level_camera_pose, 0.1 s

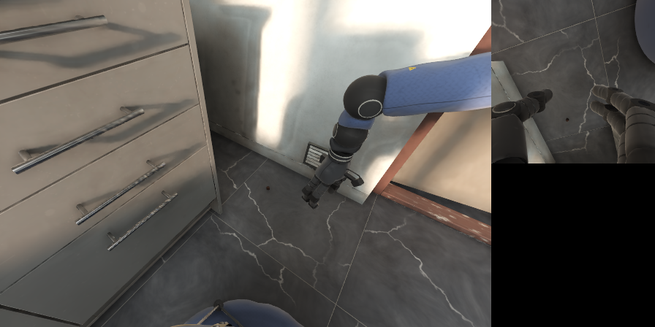R 256 566 408, 0 100 0, -85 0 -53, 69, tips 0 -49 177, 15 43 174, -15 43 174. Base. Head 10 45. Camera 866, 0 71 70, 100 0 0
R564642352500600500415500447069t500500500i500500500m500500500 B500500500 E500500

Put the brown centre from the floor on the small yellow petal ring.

R558647363500600501415500447049t500512483i500489485m500489486
